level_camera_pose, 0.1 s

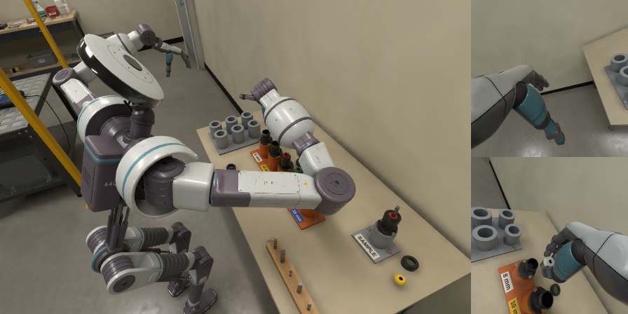R 100 699 982, 0 100 0, 48 0 88, 23, tips 22 34 153, 34 78 154, 9 78 155. L -395 586 1424, 0 100 0, -75 0 -66, 119, tips 22 14 152, 30 -130 154, 6 -130 154. Camera 916, -7 68 73, 99 10 0
R525675496500600500548500588023t500500500i500500500m500500500 L401646606500600500425500434119t500500500i500500500m500500500

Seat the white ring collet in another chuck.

R519677499500600500548500588008t500511497i499494498m500494498
